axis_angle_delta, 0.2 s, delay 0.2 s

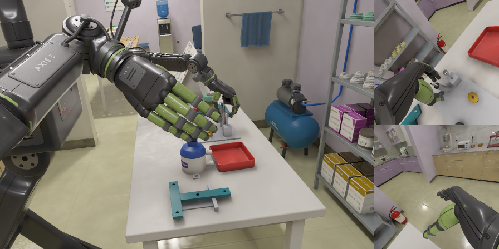R 418 -345 328, 73 18 -66, 24 -97 0, 96, tips 15 -12 123, 21 106 124, 4 106 125, -13 107 122, -28 104 102. L 606 212 80, 1 0 -100, -94 34 -1, 34, tips 15 -22 124, 24 -71 125, 6 -71 125, -10 -41 66, -22 -39 60. Base. Camera 355 -784 497, 9 91 -41, 99 -13 -6

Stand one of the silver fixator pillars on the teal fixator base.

right position: 0.0 0.0 0.0; rotation: 0.55 -0.82 -0.15 0.1; thumb: 0.0 0.0 0.0; index: 0.0 0.0 0.0; ring: 0.0 0.0 0.0
left position: 0.0 0.0 0.0; gripper: 2.4; thumb: 0.0 -0.5 0.0; index: 0.0 0.5 0.0; middle: 0.0 0.4 0.0; ring: 0.0 0.0 0.0; little: 0.0 0.0 0.0
base: 0.0 0.0 0.0
